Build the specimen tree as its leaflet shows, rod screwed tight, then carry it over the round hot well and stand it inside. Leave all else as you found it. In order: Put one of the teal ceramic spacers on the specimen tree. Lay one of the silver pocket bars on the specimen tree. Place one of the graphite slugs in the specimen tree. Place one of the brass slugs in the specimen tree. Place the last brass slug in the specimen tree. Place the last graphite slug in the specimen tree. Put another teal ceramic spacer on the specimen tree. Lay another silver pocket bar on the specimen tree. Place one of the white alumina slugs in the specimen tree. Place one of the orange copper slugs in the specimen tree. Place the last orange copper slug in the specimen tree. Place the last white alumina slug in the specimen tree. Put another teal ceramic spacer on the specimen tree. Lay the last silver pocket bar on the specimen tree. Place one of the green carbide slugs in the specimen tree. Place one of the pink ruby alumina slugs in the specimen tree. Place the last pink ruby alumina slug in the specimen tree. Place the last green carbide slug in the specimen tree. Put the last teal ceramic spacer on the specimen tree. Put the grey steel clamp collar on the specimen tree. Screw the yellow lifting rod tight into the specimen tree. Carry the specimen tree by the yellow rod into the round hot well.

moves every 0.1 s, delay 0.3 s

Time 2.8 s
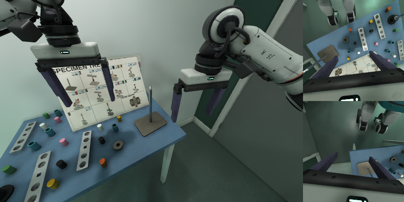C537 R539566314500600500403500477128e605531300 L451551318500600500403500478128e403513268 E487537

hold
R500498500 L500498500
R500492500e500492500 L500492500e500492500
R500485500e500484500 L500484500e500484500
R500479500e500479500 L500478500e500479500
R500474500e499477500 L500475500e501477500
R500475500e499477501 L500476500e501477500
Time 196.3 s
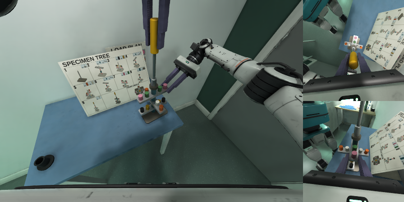C550 R519586343431557456447500585036e582543299 L505531334500600500419500559039e452492290 E500550

L500499500500448500500
L500499500500446500500e499493496
L500500500500446500500
L500500500500446500500
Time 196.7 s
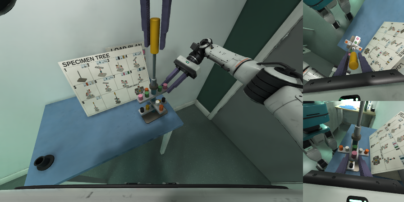C550 R519586343431557456447500585036e582543299 L505532334500600500404500528039e452492290 E500550

L500500500500446499500
L500500500500446499500
L500500500500446500500
L501500500500446500500e503493494
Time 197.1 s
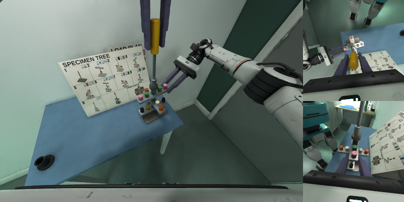C550 R519587343431557456447500585036e582543299 L505532335499600500415500447039e452490289 E500550

L501500500500446500500
L500499500500446500500
L500500500500446500500
L500500500500446500500
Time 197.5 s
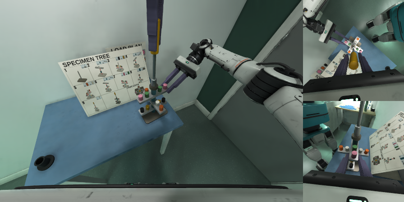C550 R519587343431557456447500585036e581543299 L505532335500600500482500402039e452488287 E500550

L499500500500446500500
L500500500500446500500
L500500500500446500500e502492494
L500500500500446500500
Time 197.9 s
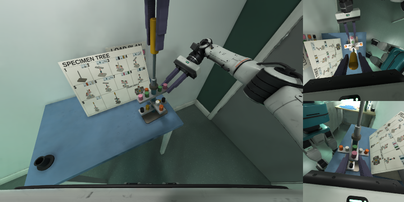C550 R519587343431557456447500585036e582543299 L505532334500600500561500421039e453486285 E500550

L500500499500446500500
L500500500500447500500
L500500500500447500500
L500500500500446500500
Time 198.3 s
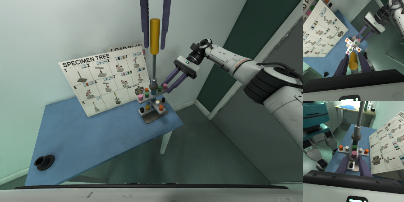C550 R519587343431557456447500585036e581543299 L505532335500600500600500493039e454483283 E500550

L500500500500446500500e507495493
L500500500500446500500
L500499500500446500500
L500500500499446500500e502499499
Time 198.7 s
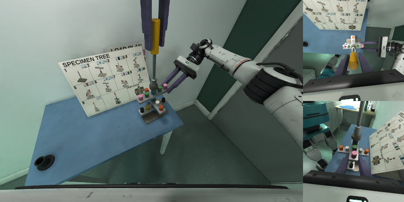C550 R519587343431557456447500585036e581543299 L505532334500600500573500569039e455481281 E500550

L500500500499446500500
L500500500500450500500
L500499500500469500500
hold
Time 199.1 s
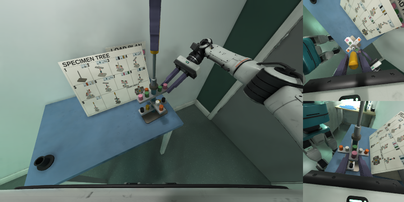C550 R519587343431557457447500585036e582543299 L505532334500600500498500600039e457479279 E500550

L500501500
hold
hold
hold
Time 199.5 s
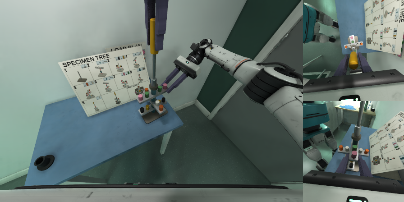C550 R519587343431557456447500585036e582543299 L505532335500600500451500587039e458478278 E500550

L500500500500500500476
hold
hold
hold
hold
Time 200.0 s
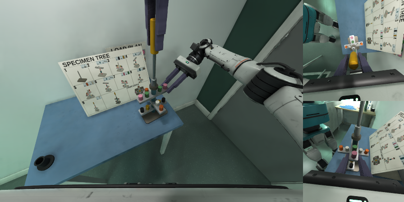C550 R519587343431557456447500585036e582543299 L505532334500600500452500588039e458478278 E500550

L500500500500500500500
L500500499500512500500
L500500500500535500500
L500500500500550500500
L500500500500553500500
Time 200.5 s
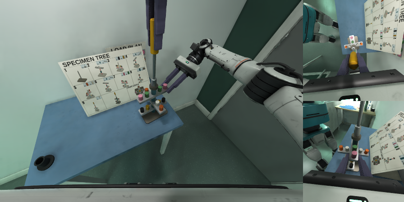C550 R519587343431557456447500585036e582543299 L505532335500600500452500587027e458478278 E500550

L500500500500553500500
L500500500500554500500
L500500500500554500500
L500500500500554500500e497503503
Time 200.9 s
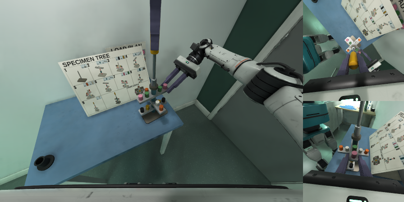C550 R519587343431557456447500585036e582543299 L505532334500600500516500599027e456480280 E500550

L500500500500554500500
L500500500500554500500
L500500500500554500500
L500500500500554500500
